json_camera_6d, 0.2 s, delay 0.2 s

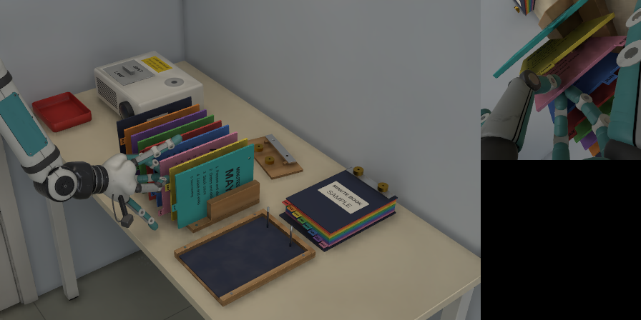R -176 36 1506, 75 -3 66, -60 -46 66, 11, tips 0 -14 146, 108 -35 133, 8 11 146, -8 11 146, -108 -35 133. Base. Camera 1756, 1 -82 -57
{"arm": {"position": [-0.176, 0.036, 1.506], "rotation": [-0.280, 0.890, 0.361, -0.598, -0.456, 0.660], "gripper": 0.011, "thumb": [0.000, -0.014, 0.146], "index": [0.108, -0.035, 0.133], "middle": [0.008, 0.011, 0.146], "ring": [-0.008, 0.011, 0.146], "little": [-0.108, -0.035, 0.133]}, "base": [0.000, 0.000, 0.000]}

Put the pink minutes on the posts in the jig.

{"arm": {"position": [-0.176, 0.035, 1.506], "rotation": [-0.280, 0.890, 0.361, -0.598, -0.456, 0.660], "gripper": 0.003, "thumb": [0.000, -0.010, 0.146], "index": [0.112, -0.036, 0.130], "middle": [0.006, 0.008, 0.146], "ring": [-0.006, 0.007, 0.146], "little": [-0.112, -0.036, 0.130]}, "base": [0.000, 0.000, 0.000]}
